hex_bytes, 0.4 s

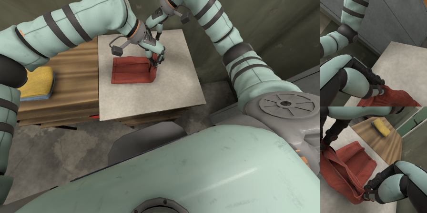R -4 351 407, 5 100 0, -99 5 -9, 0, tips 14 32 106, 20 42 105, 3 42 105. L 6 351 289, 9 100 0, -100 9 3, 0, tips 12 -29 106, 21 -38 104, 6 -41 107. Base. Head -20 63. Camera 477, 6 95 30, 100 -6 0

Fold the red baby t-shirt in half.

7FC94875E84C7F47E9FFF8008008008008008008008008008309487588567EB7D1FFF800800800800800800800800800800800800800800
